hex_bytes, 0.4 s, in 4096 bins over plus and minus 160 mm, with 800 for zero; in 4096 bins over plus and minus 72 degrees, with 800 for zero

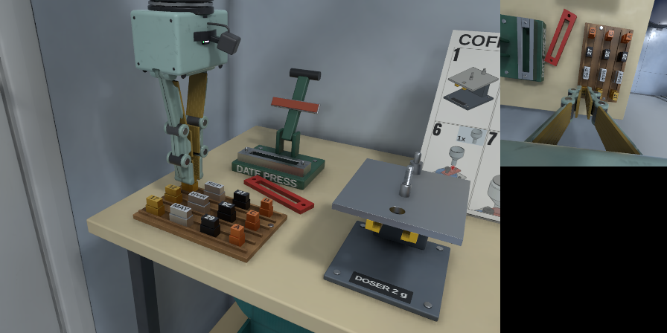R -94 271 577, 0 100 0, -50 0 -87, 11. Camera 324, 1 42 91, 100 -2 0

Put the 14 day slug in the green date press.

898619602800800800FFF
